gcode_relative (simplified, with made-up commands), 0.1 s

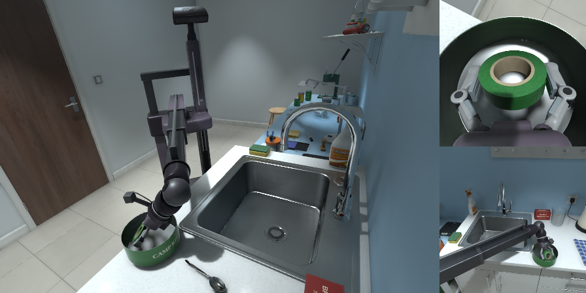R 1027 -222 38, -18 -66 -73, -97 26 0, 61. Camera 1548 -78 525, -88 20 -43, 26 96 -8

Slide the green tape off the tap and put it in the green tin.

G91 G1 X0.5 Y2.6 Z-2.9 A1.3 B-0.3 C0.0 S50.9
